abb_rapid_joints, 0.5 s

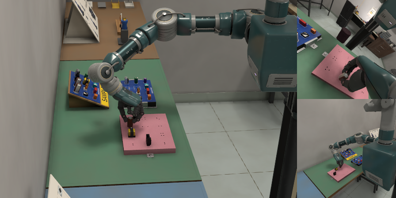R joints 90 9 -115 55 -52 99 37, 530 -29 56, 0 0 -100, -100 -7 0, 14, tips 15 31 124, 24 60 126, 6 60 125, -10 41 59, -21 40 53. Torso joints 671. Base. Camera 575 1558 954, -6 -89 -46, -100 6 3
MoveAbsJ [89.8,8.8,-115.5,55.1,-51.9,98.5,37.2], vmax, fine, tool0;
g_MoveTo 13.9;
Set_thumb [14.9,30.8,124.1];
Set_index [23.9,59.7,125.7];
Set_middle [5.5,59.7,124.9];
Set_ring [-10.0,40.9,58.9];
Set_little [-21.3,39.8,53.1];
Set_torso [671.2];
Set_base [0.0,0.0,0.0];

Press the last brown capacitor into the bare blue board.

MoveAbsJ [96.4,11.5,-116.1,63.7,-59.0,105.4,22.1], vmax, fine, tool0;
g_MoveTo 0.3;
Set_thumb [16.8,49.6,118.2];
Set_index [21.8,49.0,122.5];
Set_middle [5.4,52.4,121.9];
Set_ring [-10.0,42.5,56.0];
Set_little [-21.2,40.7,51.8];
Set_base [0.0,-0.1,0.0];
